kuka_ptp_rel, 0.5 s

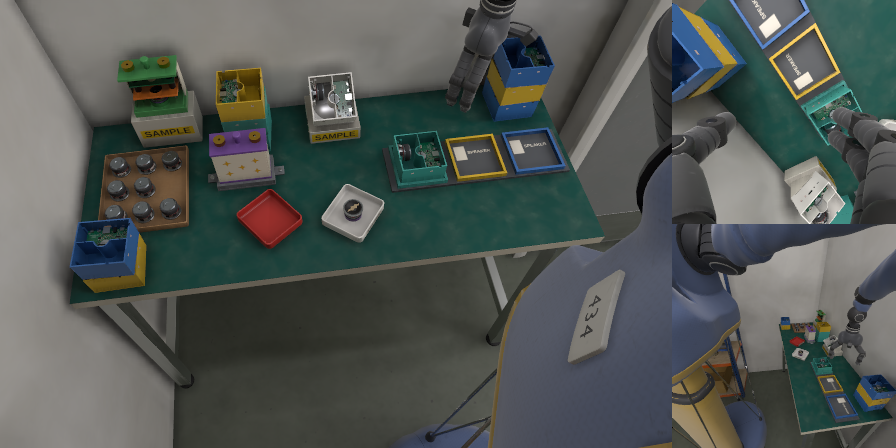R joints 61 116 -96 124 -54 -11 20, 250 -745 197, 4 -6 -100, 25 97 -5, 112, tips 0 -68 177, 15 66 178, -15 67 178. Torso joints 894. Base. Camera 287 126 980, 15 -50 -85, -96 -27 -1

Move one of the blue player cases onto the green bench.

PTP_REL {A1 4.15, A2 8.01, A3 -4.57, A4 -7.57, A5 2.72, A6 3.05, A7 22.35}
GRIP(112.7)
SET_torso({t1 1.1})
